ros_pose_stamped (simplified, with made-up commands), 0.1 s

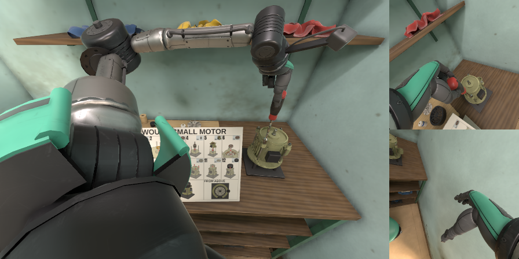R 258 -376 481, 0 0 -100, 99 14 0, 96, tips 15 -12 123, 21 106 124, 4 106 125, -13 107 122, -28 104 102. L 467 251 387, 23 -13 -96, -91 -37 -17, 14, tips 14 -27 124, 16 -66 125, 7 -45 63, -10 -43 56, -22 -42 51. Base. Head 57 39. Camera 50 71 581, 42 65 -63, 84 -55 -1
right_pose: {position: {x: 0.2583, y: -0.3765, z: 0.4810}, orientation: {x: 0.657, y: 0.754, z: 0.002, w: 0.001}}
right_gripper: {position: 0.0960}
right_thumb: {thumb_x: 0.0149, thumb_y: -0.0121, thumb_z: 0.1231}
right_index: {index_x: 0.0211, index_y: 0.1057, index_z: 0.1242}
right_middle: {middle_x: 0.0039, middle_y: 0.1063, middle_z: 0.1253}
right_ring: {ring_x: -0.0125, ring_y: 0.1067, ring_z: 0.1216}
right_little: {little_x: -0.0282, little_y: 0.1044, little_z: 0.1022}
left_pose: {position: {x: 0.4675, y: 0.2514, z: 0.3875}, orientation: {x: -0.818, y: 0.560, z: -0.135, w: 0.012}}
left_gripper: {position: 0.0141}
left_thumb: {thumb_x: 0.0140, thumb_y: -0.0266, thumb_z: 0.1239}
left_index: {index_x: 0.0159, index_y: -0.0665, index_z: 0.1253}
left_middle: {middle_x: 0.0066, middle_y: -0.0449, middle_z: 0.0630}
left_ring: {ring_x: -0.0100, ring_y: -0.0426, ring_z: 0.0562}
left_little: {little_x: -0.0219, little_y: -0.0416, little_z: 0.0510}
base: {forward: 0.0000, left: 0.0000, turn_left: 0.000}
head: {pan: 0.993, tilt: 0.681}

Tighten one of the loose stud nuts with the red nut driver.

right_pose: {position: {x: 0.2589, y: -0.3761, z: 0.4810}, orientation: {x: 0.657, y: 0.754, z: 0.002, w: 0.001}}
left_pose: {position: {x: 0.4682, y: 0.2515, z: 0.3842}, orientation: {x: -0.766, y: 0.631, z: -0.126, w: 0.013}}
left_gripper: {position: 0.0000}
left_thumb: {thumb_x: 0.0194, thumb_y: -0.0637, thumb_z: 0.1077}
left_index: {index_x: 0.0224, index_y: -0.0297, index_z: 0.1073}
left_middle: {middle_x: 0.0065, middle_y: -0.0452, middle_z: 0.0634}
left_ring: {ring_x: -0.0101, ring_y: -0.0427, ring_z: 0.0560}
left_little: {little_x: -0.0215, little_y: -0.0417, little_z: 0.0509}
base: {forward: 0.0001, left: 0.0000, turn_left: 0.000}
head: {pan: 0.992, tilt: 0.681}
